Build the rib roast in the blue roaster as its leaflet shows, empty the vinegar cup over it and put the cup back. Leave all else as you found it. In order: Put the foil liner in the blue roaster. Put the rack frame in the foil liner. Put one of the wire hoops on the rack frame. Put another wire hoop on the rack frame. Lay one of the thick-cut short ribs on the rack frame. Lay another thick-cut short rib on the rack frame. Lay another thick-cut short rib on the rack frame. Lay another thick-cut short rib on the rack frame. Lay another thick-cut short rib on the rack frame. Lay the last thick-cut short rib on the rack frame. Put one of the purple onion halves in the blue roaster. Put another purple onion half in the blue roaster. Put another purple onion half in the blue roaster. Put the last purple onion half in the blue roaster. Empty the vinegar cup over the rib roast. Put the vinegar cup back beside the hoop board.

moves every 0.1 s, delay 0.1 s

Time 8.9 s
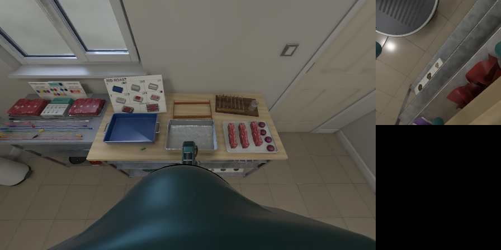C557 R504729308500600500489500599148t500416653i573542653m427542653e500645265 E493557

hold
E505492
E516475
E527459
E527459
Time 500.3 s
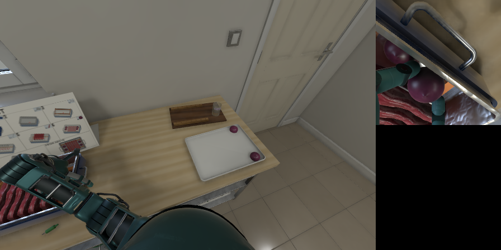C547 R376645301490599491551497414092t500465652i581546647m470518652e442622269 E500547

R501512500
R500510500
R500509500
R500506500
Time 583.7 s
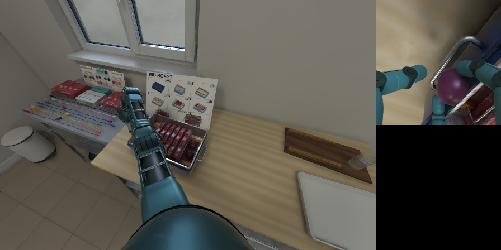C547 R427643378505600496593493463046t500475650i530517652m471517652e468598315 E500547

R499491500
R499490500
R500489500
R500489500
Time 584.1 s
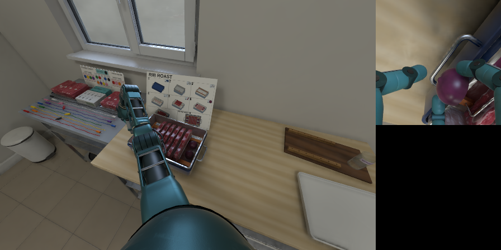C547 R426640378505600496593493463046t500475650i530517652m471517652e467596316 E500547

R500488500
R499489500
R499493500
hold
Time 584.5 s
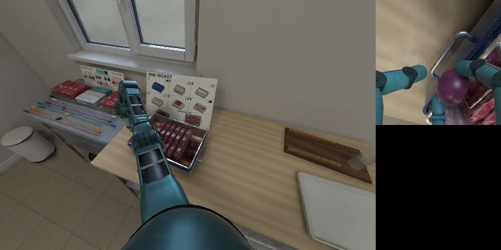C547 R426635378505600496593493463046t500475650i530517652m471517652e467594316 E500547

hold
hold
Rt500490503i493496498m507496498
Rt500492502
Rt500492502
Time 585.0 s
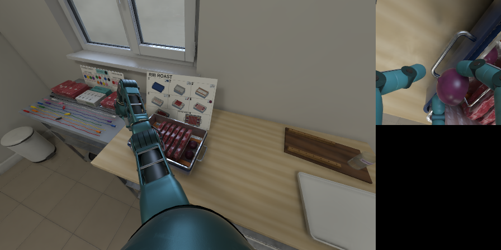C547 R426635378506600496593493463047t500473651i530517652m471517652e466594316 E500547

Rt500492501
Rt500492501
Rt500491501i495497498m506497498
Rt500491501
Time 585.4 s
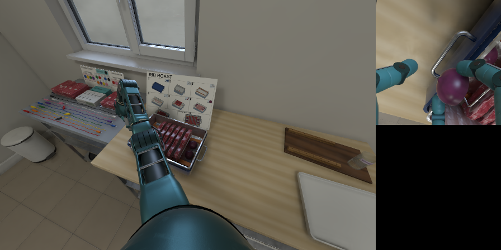C547 R426635378506600496593493463056t500460653i530517652m471517652e466594316 E500547

Rt500491500
Rt500491500i494496498
Rt500491500
Rt500491500
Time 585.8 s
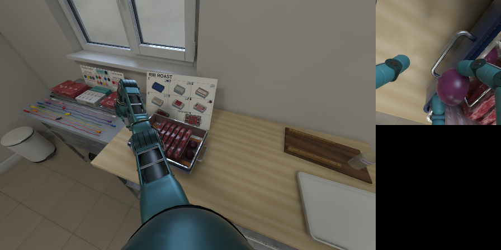C547 R426635378506600496593493463062t500451654i530518652m471517652e466594316 E500547

hold
R501499500
R502499499
R503500499
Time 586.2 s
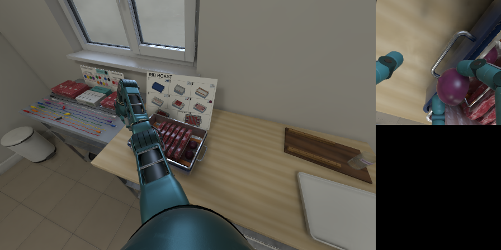C547 R426634378506600496593493463068t500442654i530518652m471517652e467594316 E500547

R504500499500502500500
R504499499500503500500
R505498498
R505498497
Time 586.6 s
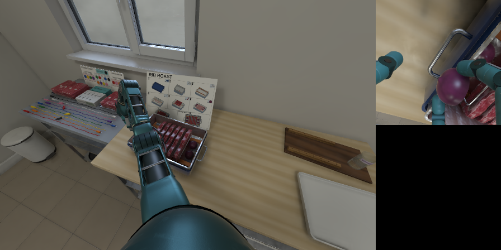C547 R428634377505600496592493461068t500442654i530518652m471517652e467596316 E500547

R505498497
R505498498
R506498498t500491499
R506499498i496498499m504498499
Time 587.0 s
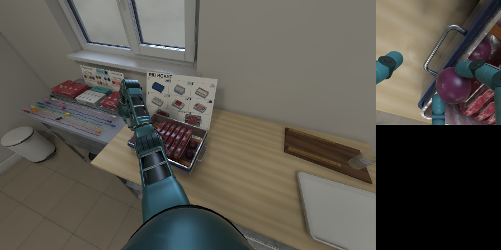C547 R430633376505600496592493461066t500442654i529517651m472516652e468598316 E500547

R506500497t500491499
R506501497t500491498
R505502498t500491498
R505502498t500491498
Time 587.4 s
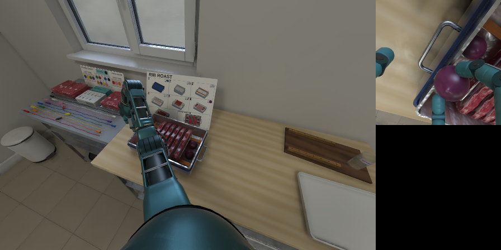C547 R432633375505600496592493461074t500429652i528516651m472516652e470600315 E500547

R504503498t500491498
R504503498
R503503498
R502503499t500492497
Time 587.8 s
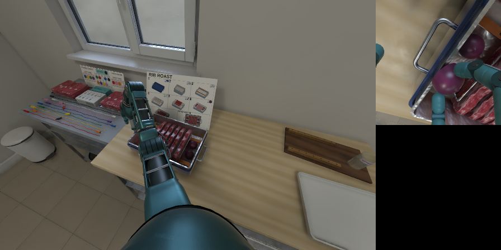C547 R434635374505600495592493461077t500419650i526515651m474515651e471602315 E500547

Rt500492497
Rt500492497
Rt500492496
Rt500492497
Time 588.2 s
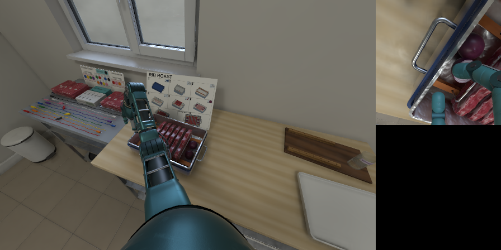C547 R435635374505600495592493461081t500411646i525515651m475514651e471603314 E500547

Rt500504503i506503502m494503502
Rt500504503
Rt500498500i506503502
Rt500492496i505503501m495503501
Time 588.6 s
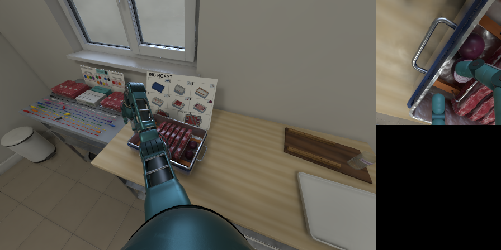C547 R435635374505600495592493461088t500411647i530517652m471517652e471603314 E500547

Rt500492496m496502500
Rt500492496i504502500m496502500
Ri504502500m496502500
Rt500495498m496502500
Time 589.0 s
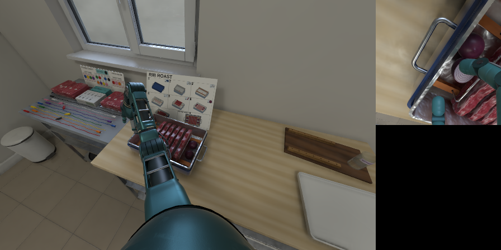C547 R435635374505600495592493461102t500400643i534520653m467519653e471603314 E500547

Rt500496498
Rt500496498
Rt500496498
Rt500496498
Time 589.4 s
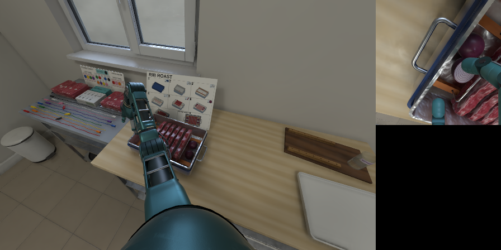C547 R435635374505600495592493461109t500395640i536521653m464521653e471603314 E500547

Rt500496498
R500500499500500499500t500491494
R500503497499501495500t500491493
R499507495497501490500t500491492
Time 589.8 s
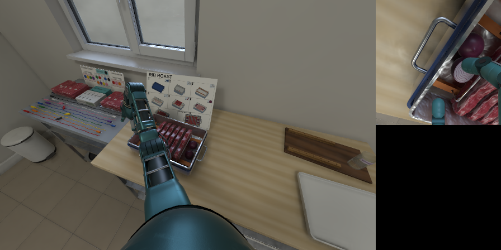C547 R435636374507600495592492461115t500387635i536521653m464521653e471603314 E500547

R498511494497501489500t500493494
R498514495497501490500t500495495
R499518497498501494500
R500519499t500501501
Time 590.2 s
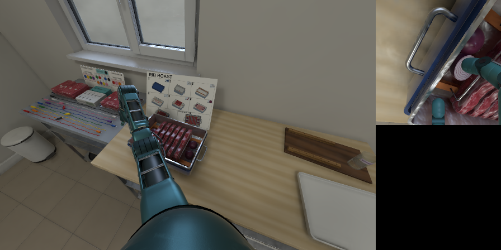C547 R435641372521597490589477460120t500378628i536521653m464521653e467600314 E500547

R500519500t500503503
R500517500
R500514500t500501501
R500512499t500501500
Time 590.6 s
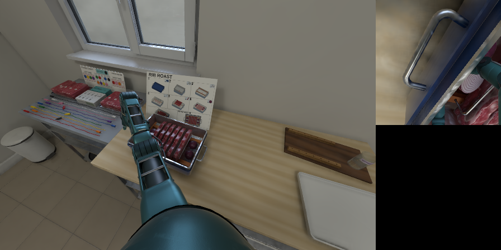C547 R434649372522597490588476460119t500381630i536521653m464521653e466602313 E500547

R501508497t500501500
R501504494t500502501
R501500493t500503501
R502500494t500502501
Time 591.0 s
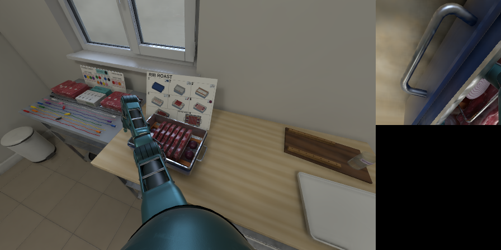C547 R435651370522597490588476460118t500382630i536521653m464521653e467605311 E500547

R504500494500500499500i501501499
R506500495i502501499
R506500496i503502499
R508500497i505503500
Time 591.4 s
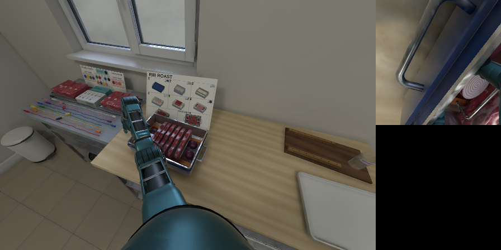C547 R436651368522597491589476460116t500384631i535520652m464521653e468608309 E500547

R509500498i507504501
R510501498i508505502
R511501498i509505503
R511501498i507504503
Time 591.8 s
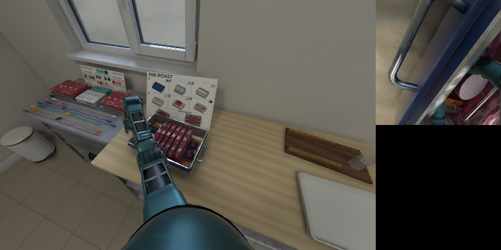C547 R439651367522597491589476461119t500384631i539523652m464521653e469610308 E500547

R506500501i500500501
Ri495497499
R499500501i494496498
hold
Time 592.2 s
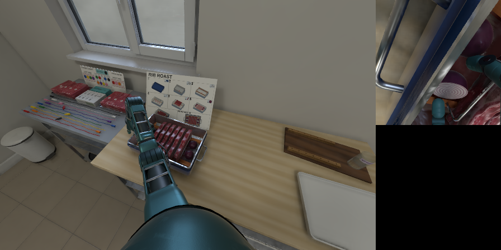C547 R441652368522597490588476460120t500384631i540523654m463521653e470611309 E500547

hold
hold
hold
hold
hold
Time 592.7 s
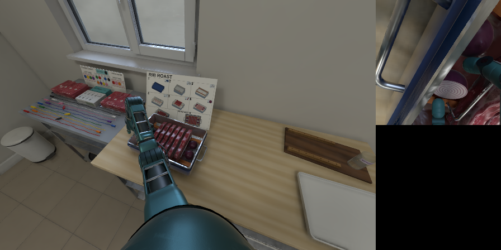C547 R441651368522597490588476460118t500384631i538522652m463521653e470611309 E500547

R500501499499496501500
R500502498498492501500
R500502498498491501500
R500502498498493501500
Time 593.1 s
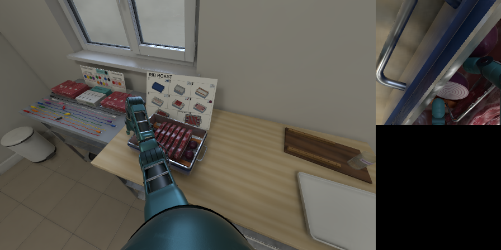C547 R440652368522597491591476465118t500384631i538522652m463521653e470610310 E500547

R500502499499496500500m499501500
Rm498501500
Rm497502500
Rm497502501
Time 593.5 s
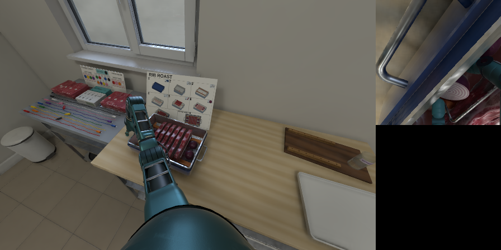C547 R440652367522597490593476472117t500384631i538522652m464521652e470610310 E500547

hold
Ri497498501m503498501
Rm502499501
R500501500500500500500i496498500m502499501
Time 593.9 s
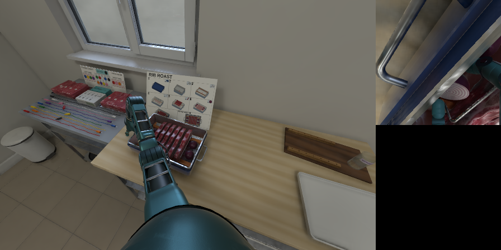C547 R440652367522597490593476472117t500384631i536521653m463521653e470610310 E500547

Ri496497500m502499501
Ri495497500
hold
Ri496498500
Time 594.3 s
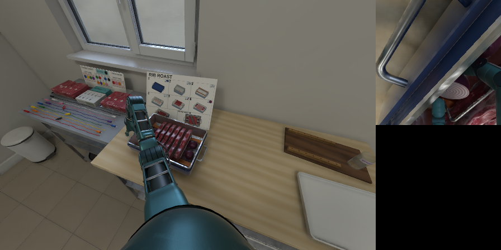C547 R440652367522597490593476472113t500384631i531518653m463521653e470609310 E500547

Ri496498499
hold
Ri498499500
hold
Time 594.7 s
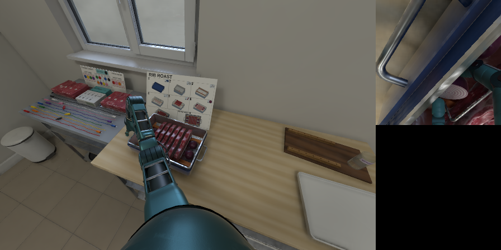C547 R440652367522597490593476472110t500384631i528516652m464521653e470609310 E500547

hold
R500499501
R499497501
R498495501
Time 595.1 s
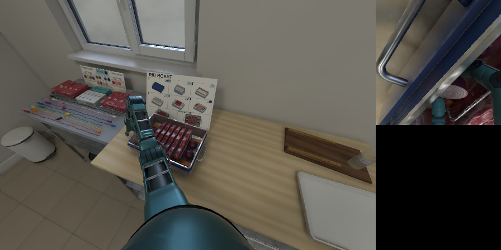C547 R440651367522597490593476472109t500384631i527516653m464521654e470609310 E500547

R497493501
R497493501
R498494501
R499496500
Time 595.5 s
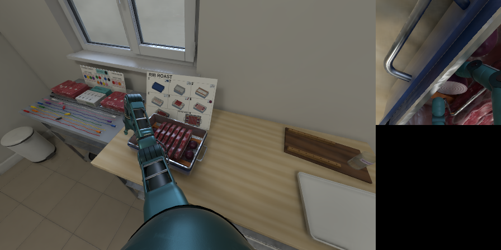C547 R439649367522597490593476472109t500384631i527516653m465520654e469608311 E500547

hold
R500500500
hold
R500500500500501500500
R500496501501504500500
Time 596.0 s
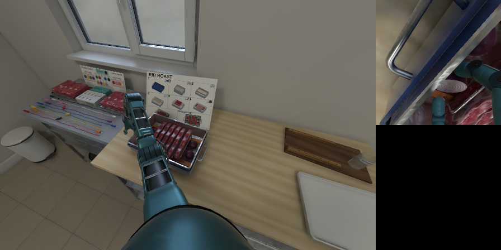C547 R439648367522597490593476472109t500384631i527516653m465520654e469607311 E500547

R499492501502506500500
R499491500502508499500
R499492500501507499500
R499495501501504500500
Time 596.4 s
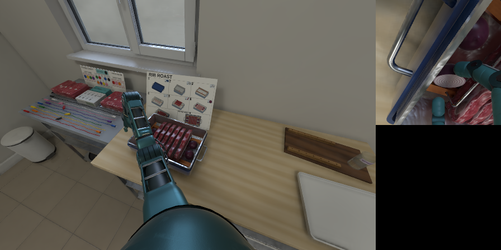C547 R439645368522597490590476463109t500384631i527516653m465520654e469607311 E500547

hold
hold
hold
Ri492495502m512493500
Rm509495502
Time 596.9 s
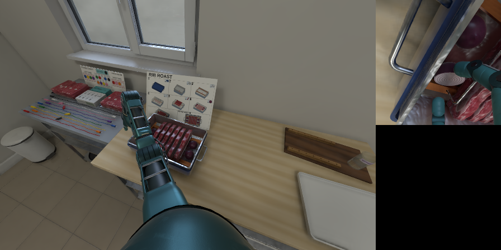C547 R438644368522597490589476460108t500384631i527516653m465520654e468607311 E500547

Ri491495501m509495502
Ri488493498m511494500
Rm513493498
Rm513492497
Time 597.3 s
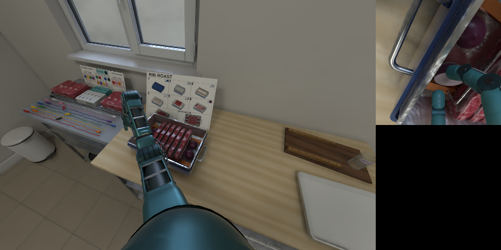C547 R438644368522597490589476461089t500384631i515509654m478513655e468607311 E500547

Rm509495498
hold
hold
R502499498
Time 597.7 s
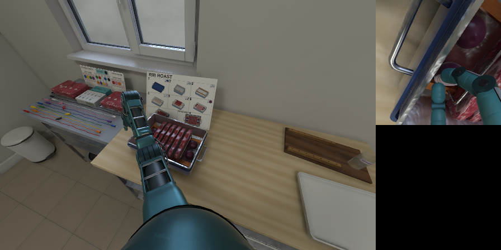C547 R438644368522597490589476461078t500384631i511506653m489507653e468607311 E500547

R504499496
R506499495
R505499495
R503499497
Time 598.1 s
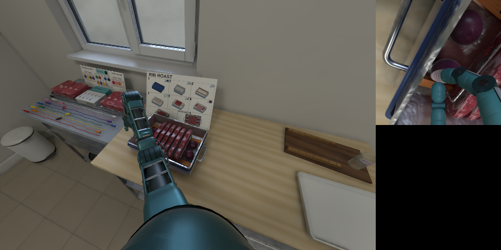C547 R440644366522597491589476461077t500384631i511506653m489506653e469609310 E500547

hold
hold
hold
R500504500
R500507500
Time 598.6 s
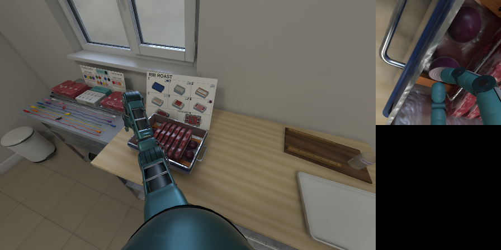C547 R441644366522597490589476461077t500384631i511506653m489506653e470610310 E500547

R500508501
R499506502
R499505503
R499504503
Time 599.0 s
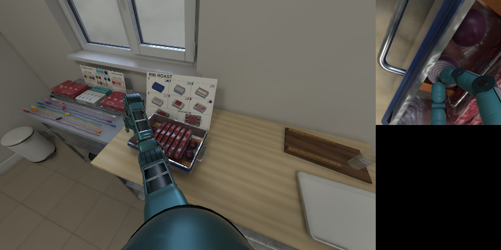C547 R440647366522597490589476460077t500384631i510506652m489506653e470610309 E500547

R499504504i502501501
R498504504i504502502
R498505505i506503503m501500500
R498505505i507504504
